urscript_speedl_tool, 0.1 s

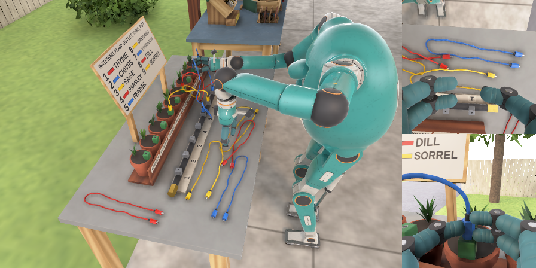R -111 798 1509, -100 0 4, 4 -6 100, 6, tips 0 -13 130, 12 9 131, -12 11 131. L 33 711 803, 0 100 1, -26 1 -97, 26, tips 0 22 130, 12 -21 131, -12 -21 131. Base. Camera 933, -5 65 76, 100 8 0

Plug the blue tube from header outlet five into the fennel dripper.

speedl(in_tool([0.000, 0.000, 0.000, 0.00, 0.00, 0.00]), a=5) # right
rq_move(255) # right
set_thumb([0.000, 0.000, 0.000]) # right
set_index([0.000, 0.000, 0.000]) # right
set_middle([0.000, 0.000, 0.000]) # right
speedl(in_tool([0.000, 0.000, 0.000, 0.00, 0.00, 0.00]), a=5) # left
rq_move(201) # left
set_thumb([0.000, 0.000, 0.000]) # left
set_index([0.000, 0.000, 0.000]) # left
set_middle([0.000, 0.000, 0.000]) # left
set_base([0.000, 0.000, 0.00])
